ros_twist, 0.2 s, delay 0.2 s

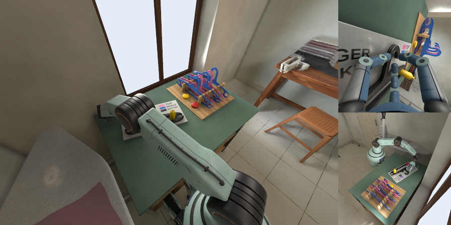R 597 -41 44, 1 -85 -52, -43 -47 77, 20, tips 0 -18 147, 16 9 146, -15 9 146. Base. Camera 40 163 668, 52 -40 -75, -61 -80 0

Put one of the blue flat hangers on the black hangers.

twist: {linear: {x: -0.001, y: 0.003, z: 0.008}, angular: {x: 0.00, y: 0.00, z: 0.00}}
gripper: {position: 0.020}
thumb: {thumb_x: 0.000, thumb_y: 0.000, thumb_z: 0.000}
index: {index_x: 0.000, index_y: 0.000, index_z: 0.000}
middle: {middle_x: 0.000, middle_y: 0.000, middle_z: 0.000}
cmd_vel: {linear: {x: 0.000, y: 0.000}, angular: {z: 0.00}}
